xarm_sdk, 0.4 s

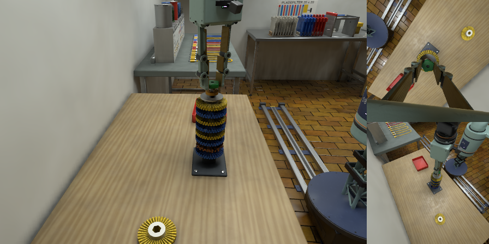R 836 299 316, 0 0 -100, 87 50 0, 41. Camera 876 1003 561, 6 -87 -49, -100 -6 -2
arm.set_servo_cartesian([836.2, 298.5, 316.1, -180.0, 0.1, 119.9])
arm.set_gripper_position(199)

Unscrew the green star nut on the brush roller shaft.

arm.set_servo_cartesian([836.2, 298.5, 318.1, -180.0, 0.1, 157.9])
arm.set_gripper_position(137)
